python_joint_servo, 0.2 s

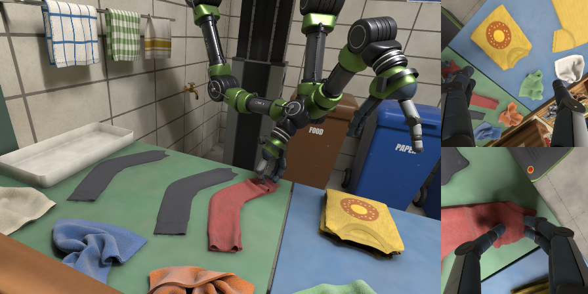R joints -64 19 75 -40 -100 -85, 362 190 825, 0 0 -100, -81 59 0, 29, tips 0 -24 145, 12 23 146, -12 22 147. L joints 23 12 131 -16 -95 -168, 484 435 1082, 12 12 -99, 71 69 17, 126, tips 0 75 145, 12 -74 147, -12 -74 147. Torso joints 656. Base. Camera 1111 264 1273, -86 -29 -43, -36 93 8
right.servo_j([-1.112, 0.338, 1.317, -0.701, -1.749, -1.491])
right.gripper.move(0.029)
right.move_thumb(0.000, -0.024, 0.145)
right.move_index(0.012, 0.023, 0.146)
right.move_middle(-0.012, 0.022, 0.147)
left.servo_j([0.400, 0.212, 2.286, -0.283, -1.656, -2.924])
left.gripper.move(0.126)
left.move_thumb(0.000, 0.075, 0.145)
left.move_index(0.012, -0.074, 0.147)
left.move_middle(-0.012, -0.074, 0.147)
torso.move(0.656)
base.move(0.000, 0.000, 0.000)

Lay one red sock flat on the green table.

right.servo_j([-1.114, 0.341, 1.297, -0.699, -1.737, -1.479])
right.move_thumb(0.000, -0.023, 0.146)
right.move_middle(-0.012, 0.023, 0.146)
